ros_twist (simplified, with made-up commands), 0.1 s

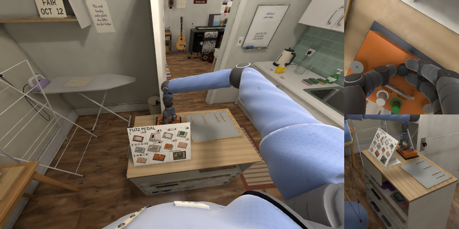R 784 -77 83, 1 -3 -100, -39 92 -3, 16, tips 0 -21 176, 15 16 177, -15 19 177. Base. Camera 138 -15 873, 68 -9 -73, -13 -99 0

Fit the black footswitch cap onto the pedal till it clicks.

twist: {linear: {x: 0.000, y: 0.006, z: 0.021}, angular: {x: 0.00, y: 0.00, z: 0.00}}
gripper: {position: 0.019}
thumb: {thumb_x: 0.000, thumb_y: 0.000, thumb_z: 0.000}
index: {index_x: 0.000, index_y: 0.000, index_z: 0.000}
middle: {middle_x: 0.000, middle_y: 0.000, middle_z: 0.000}
cmd_vel: {linear: {x: 0.000, y: 0.000}, angular: {z: 0.00}}
